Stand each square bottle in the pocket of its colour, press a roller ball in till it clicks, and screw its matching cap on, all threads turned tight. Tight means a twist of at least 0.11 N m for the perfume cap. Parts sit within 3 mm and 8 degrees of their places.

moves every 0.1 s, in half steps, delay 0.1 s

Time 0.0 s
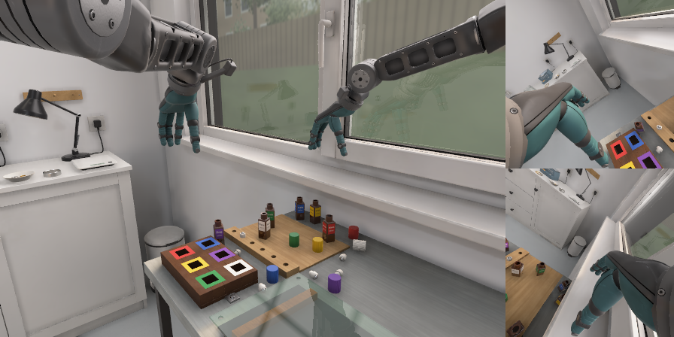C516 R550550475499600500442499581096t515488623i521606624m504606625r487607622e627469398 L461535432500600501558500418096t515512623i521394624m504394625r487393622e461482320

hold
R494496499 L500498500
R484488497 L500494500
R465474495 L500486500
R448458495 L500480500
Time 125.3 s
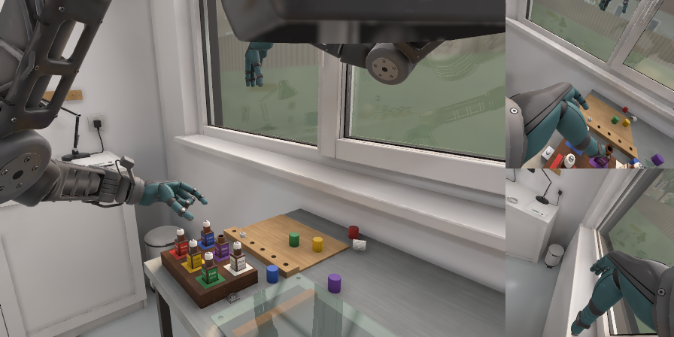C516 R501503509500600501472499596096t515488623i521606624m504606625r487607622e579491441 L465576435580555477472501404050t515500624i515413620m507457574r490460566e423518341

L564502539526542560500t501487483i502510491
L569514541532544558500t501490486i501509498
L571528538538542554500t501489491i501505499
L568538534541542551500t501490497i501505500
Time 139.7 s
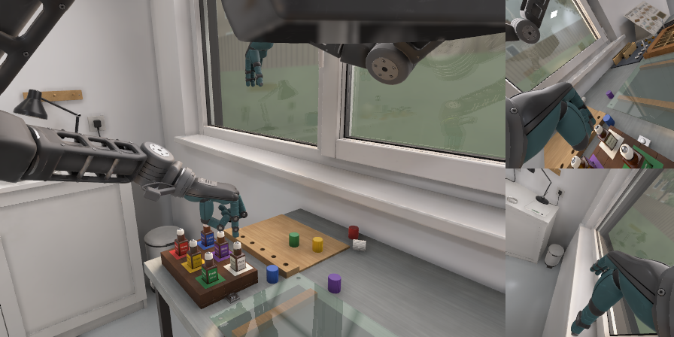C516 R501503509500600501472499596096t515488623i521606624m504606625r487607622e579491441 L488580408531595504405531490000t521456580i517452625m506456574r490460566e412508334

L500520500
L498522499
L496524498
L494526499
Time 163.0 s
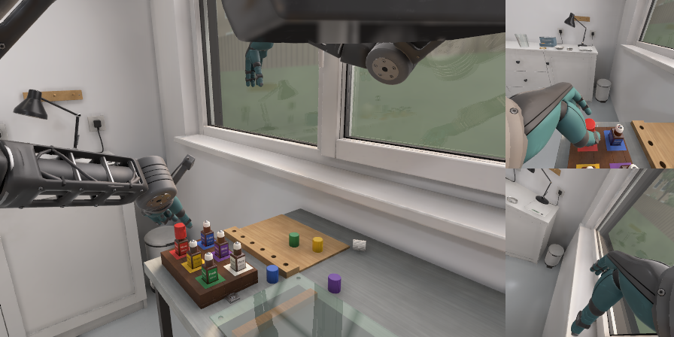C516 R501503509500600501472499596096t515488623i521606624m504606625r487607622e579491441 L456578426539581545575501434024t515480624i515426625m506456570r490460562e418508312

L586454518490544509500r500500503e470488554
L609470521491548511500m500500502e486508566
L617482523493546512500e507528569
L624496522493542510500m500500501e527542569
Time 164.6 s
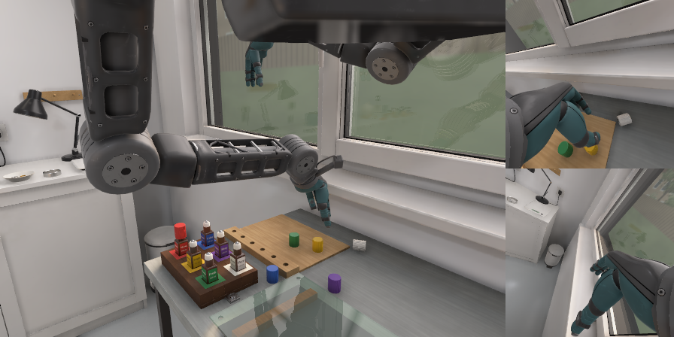C516 R501503509500600501472499596096t515488623i521606624m504606625r487607622e579491441 L549589439527596493473501404025t515480624i515425625m506456574r490460566e454525370

L548560506501512503500
L523546502
L508532501500500500500
L499516502
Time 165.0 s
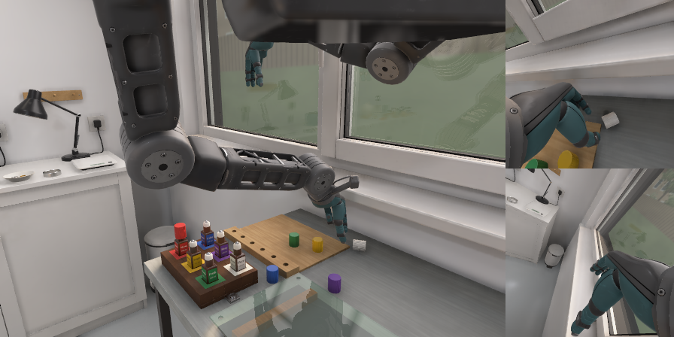C516 R501503509500600501472499596096t515488623i521606624m504606625r487607622e579491441 L556599440525597492467500405025t515480624i515425625m506456574r490460566e463526373

hold
hold
hold
hold
L511502496500502500500
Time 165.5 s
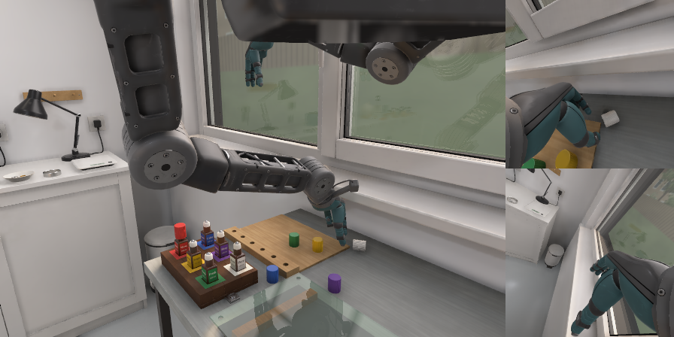C516 R501503509500600501472499596096t515488623i521606624m504606625r487607622e579491441 L556600440525597492468500405025t515480624i515425625m506456574r490460566e463526373

L523508493
L539512486
L544516484
L539514486
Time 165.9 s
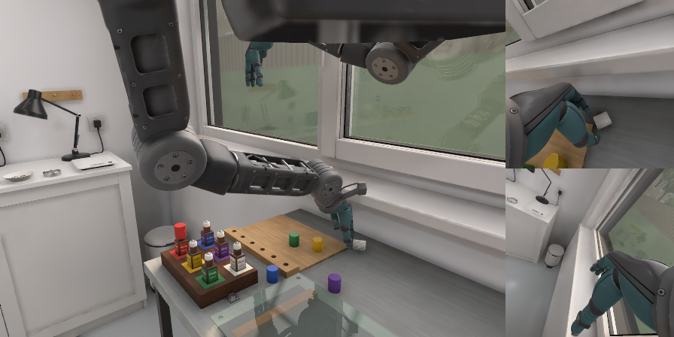C516 R501503509500600501472499596096t515488623i521606624m504606625r487607622e579491441 L562602438525597492467500406025t515480624i515425625m506456574r490460566e469527372

L526510492
L512504497
hold
hold
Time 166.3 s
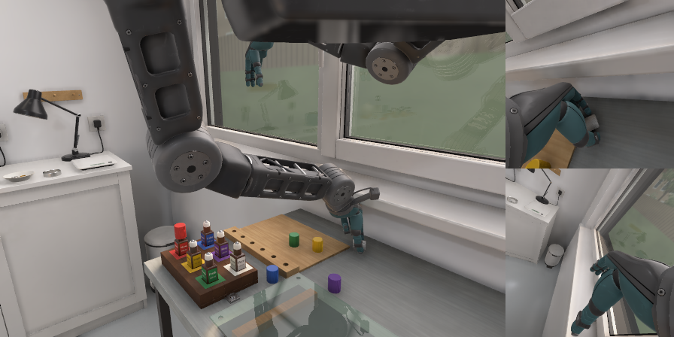C516 R501503509500600501472499596096t515488623i521606624m504606625r487607622e579491441 L566603437525597492467500406025t515480624i515425625m506456574r490460566e472527371

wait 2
Lt500496500i499504500
hold
Lt500496500i500504500
Lt500497500i500505500
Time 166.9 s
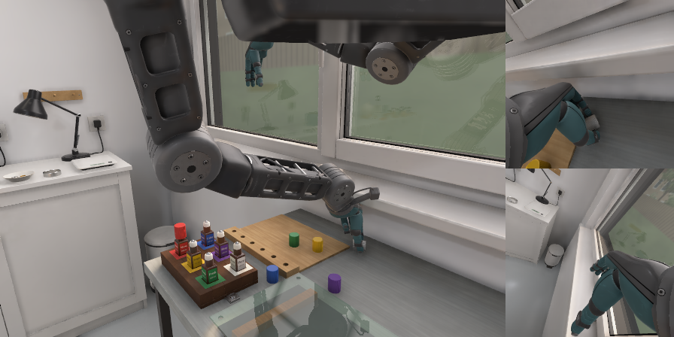C516 R501503509500600501472499596096t515488623i521606624m504606625r487607622e579491441 L566603437525597492467500406020t515477624i515428625m506456574r490460566e473527371

Lt500497500i500505500
Lt500497500i500505500
Lt500497500i500505500
L498500499t500497500i500505500
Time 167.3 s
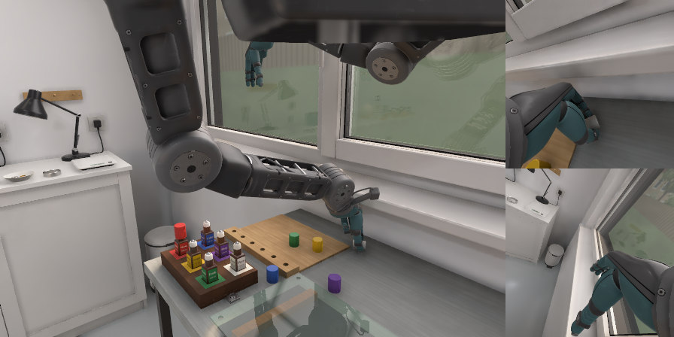C516 R501503509500600501472499596096t515488623i521606624m504606625r487607622e579491441 L566603437525597492467500406014t515474624i515434625m506456574r490460566e472527371

L490496502t500497500i500505500
L477490507t500498500i500503499
L459480515500494500500t500493498i501508497m500500498r500500499e459496504
L441472520500488500500t501487497i502512496m500500497r500500497
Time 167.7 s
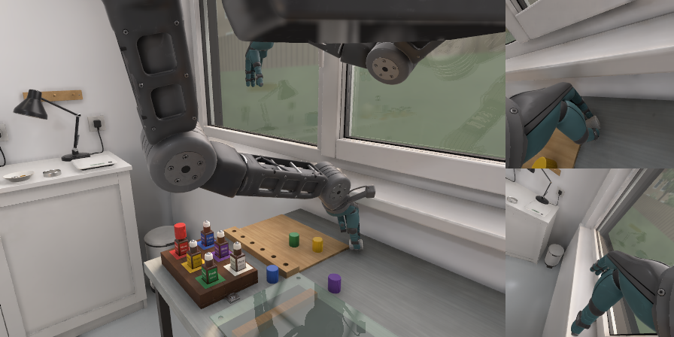C516 R501503509500600501472499596096t515488623i521606624m504606625r487607622e580491441 L563602438525597492467501406012t515474624i515436626m506456574r490460566e470527371

L420464528500484500500t501486496i502512496
L404456534500480500500t501488497i502510497m500500497r500500497
L394450537500478500500t501493499i501505499m500500497r500500497
L390452537500478500500t500494499m500500497e424484489
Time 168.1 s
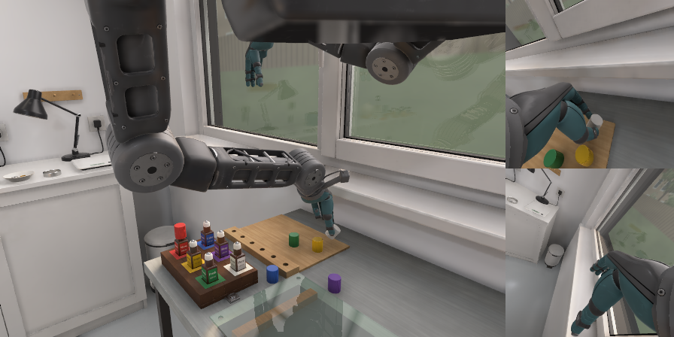C516 R501503509500600501472499596096t515488623i521606624m504606625r487607622e580491441 L546594444526597495479501402009t515471624i516438625m507456571r490460562e458526370

L389456539500478500500t501493498i501507498m500500497r500500497e427480492
L386460541500478500500t500494499i500506499m500500497r500499497
L386472540500478500500t500495499i500505499m500500497
L387486538500476500500m500500497r500499499
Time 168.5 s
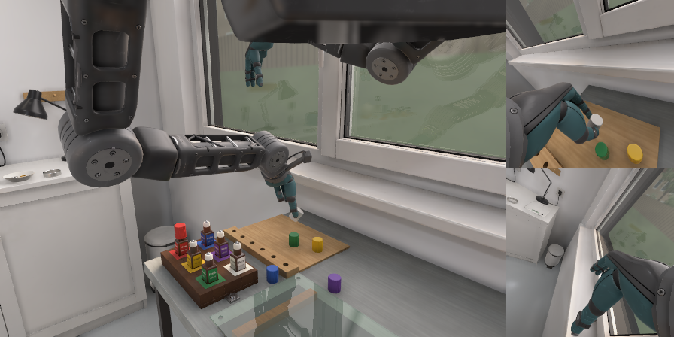C516 R501503509500600501472499596096t515488623i521606624m504606625r487607622e579491441 L523585453526596499495501400010t515472624i515437625m507456567r490459558e443523368

L405514532500478500500r500499500
L427536527500480500500
L458548516e503502499
L480546506e507502503
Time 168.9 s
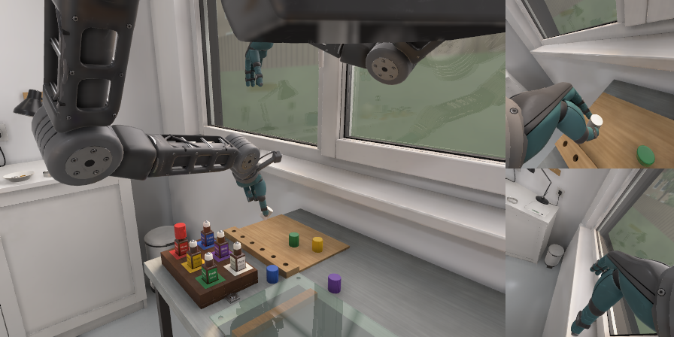C516 R501503509500600501472499596096t515488623i521606624m504606625r487607622e579491441 L505589459527596503510500400010t515472624i515437625m507456565r490458558e437521365

L495534502
L500522500
L503510499
hold
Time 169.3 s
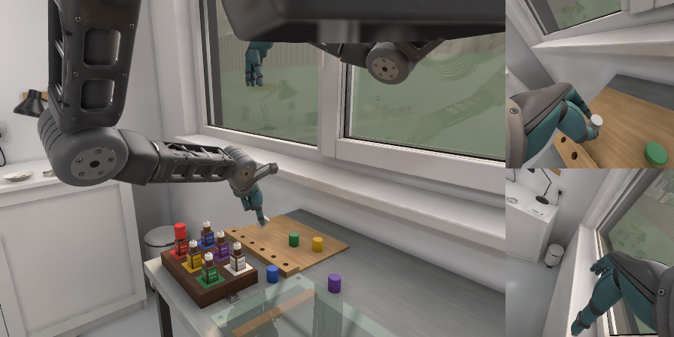C516 R501503509500600501472499596096t515488623i521606624m504606625r487607622e579491441 L503595460526596503510500400010t515472624i515437625m507456565r490458558e438521365

hold
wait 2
L500510500
L500520500
L501526498
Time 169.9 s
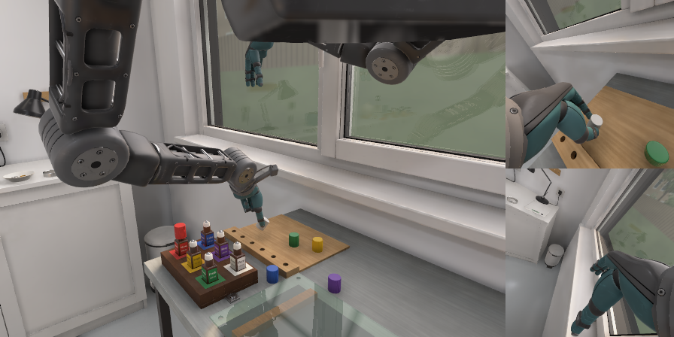C516 R500503509500600501472499596096t515488623i521606624m504606625r487607622e579491441 L503597460526596503510500400010t515472624i515437625m507456565r490458558e439522365

L501526498
L500522500
L500518500t501494498i501506498m500500501
L499514497t501492498i501507498m500499500r500499499
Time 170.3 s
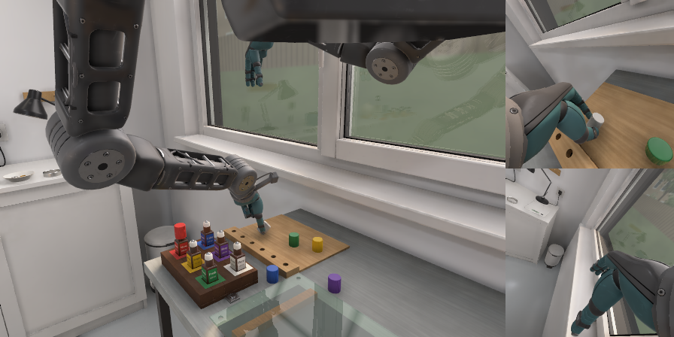C516 R500503509500600501472499596096t515488623i521606624m504606625r487607622e579491441 L503601460527596503510501400010t515472624i515437625m507456565r490458558e441523365

Lt501490498i501508498m500499499
Lt501489497i502509497r500499498
Lt501487497i502511497
Lt501486496i502512496m500500499
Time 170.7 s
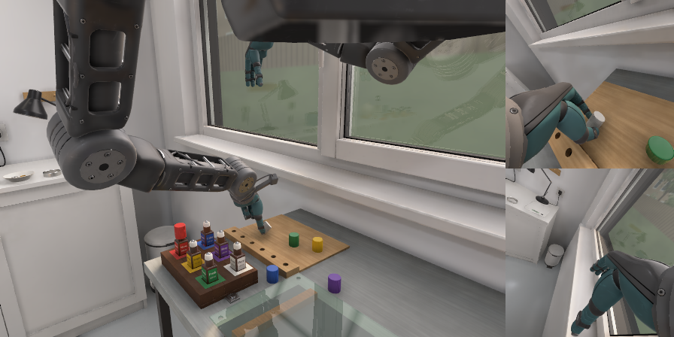C516 R500503509500600501472499596096t515488623i521606624m504606625r487607622e579491441 L503601460527596503510501400011t516472624i516438625m507455564r490457557e441523365

hold
hold
Lt501493499i501506499
L501506498499498502500t500501500i501500500
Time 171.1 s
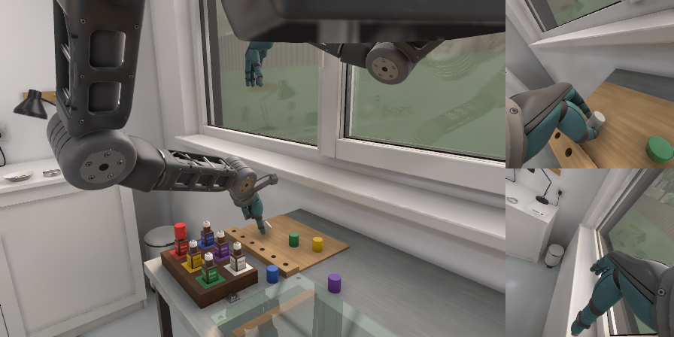C516 R500503509500600501472499596096t515488623i521606624m504606625r487607622e579491441 L503601460527596503510500400010t516471624i516438625m507455563r490457556e441523365

Lt500502500i500498500
L501504498500500500500t500504500i500496500
L500492500t500508500i500490500m500501503r500501502
L499478502500500504500t499509500i499489500m500501507r500502506
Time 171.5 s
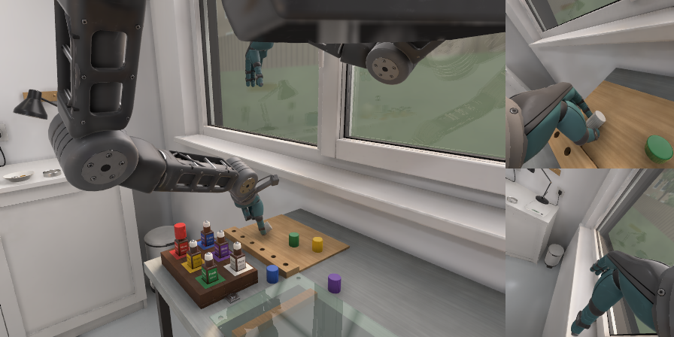C516 R501503509500600501472499596096t515488623i521606624m504606625r487607622e580491441 L504602459526596503510500401015t516475624i516434625m507455563r490457556e442523365

L504472502498500523500t499505500i499493500m500502507r500503507
L508474501493502545500m499501507r500502506e523496532
L517474501491502566500m499500505r500501504e547496551
L518470504491502579500r500500503e572496564
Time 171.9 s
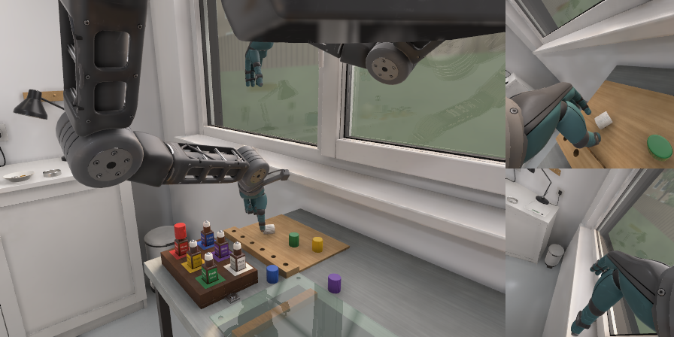C516 R501503509500600501472499596096t515488623i521606624m504606625r487607622e579491441 L503597459505600500509500400025t515481624i515425625m506457572r490460563e443523368

L520474500491502586500e594492565
L518480499492500584500e605486564
L515488500492500573500
L511496500494500559500e588480543
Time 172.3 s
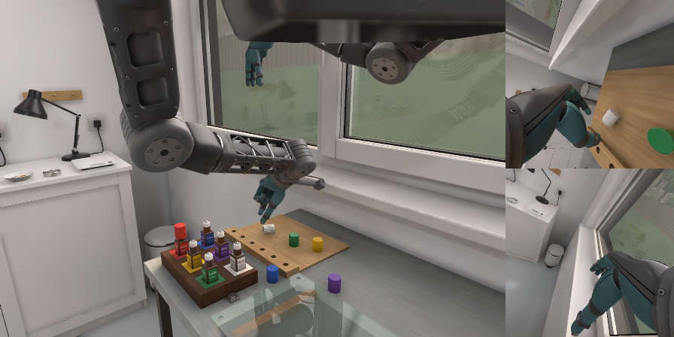C516 R501503509500600501472499596096t515488623i521606624m504606625r487607622e579491441 L505592459450587496509501400025t515481624i515425625m506457574r490460566e460521380

L505502498496500540500e562482532
L502504501497502523500
L500504500498500510500
L500502500
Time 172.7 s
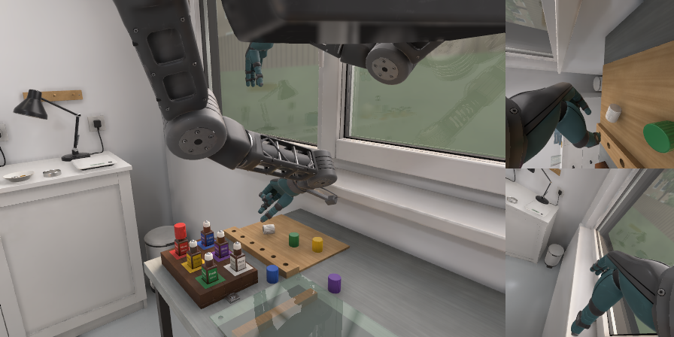C516 R501503509500600501472499596096t515488623i521606624m504606625r487607622e579491441 L505592459430571494508500400025t515481624i515425625m506457574r490460566e475518387

L500500500500500500500
L500500500
hold
hold
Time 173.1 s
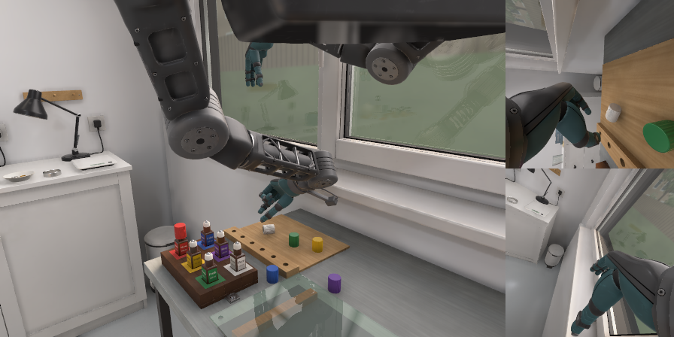C516 R500503509500600501472499596096t515488623i521606624m504606625r487607622e579491441 L505592459430571494508500400025t515481624i515425625m506457574r490460566e475518387

L504494502501498494500
L509486504500496489500
L519488506502494481500
L527494508504494476500
